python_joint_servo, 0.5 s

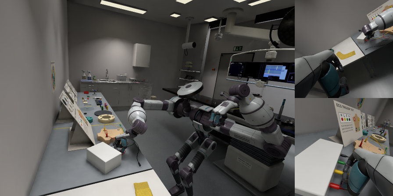R joints 133 7 -97 77 64 -103 147, 881 86 38, 29 13 -95, 28 -96 -5, 0, tips 24 47 132, 28 68 134, 9 55 84. L joints 149 97 -59 124 101 -103 29, 429 496 334, 0 0 -100, -100 -1 0, 9, tips 24 -37 133, 26 -79 135, 8 -54 93. Torso joints 283. Base. Camera 1234 968 663, -52 -82 -22, -85 52 9
right.servo_j([2.314, 0.126, -1.698, 1.344, 1.120, -1.803, 2.559])
right.gripper.move(0.000)
right.move_thumb(0.024, 0.047, 0.132)
right.move_index(0.028, 0.068, 0.134)
right.move_middle(0.009, 0.055, 0.084)
left.servo_j([2.606, 1.700, -1.035, 2.169, 1.761, -1.798, 0.502])
left.gripper.move(0.009)
left.move_thumb(0.024, -0.037, 0.133)
left.move_index(0.026, -0.079, 0.135)
left.move_middle(0.008, -0.054, 0.093)
torso.move(0.283)
base.move(0.000, 0.000, 0.000)

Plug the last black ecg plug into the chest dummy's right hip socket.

right.servo_j([2.351, 0.164, -1.673, 1.430, 1.119, -1.804, 2.522])
right.gripper.move(0.011)
right.move_thumb(0.024, 0.037, 0.133)
right.move_index(0.026, 0.079, 0.136)
right.move_middle(0.009, 0.054, 0.093)
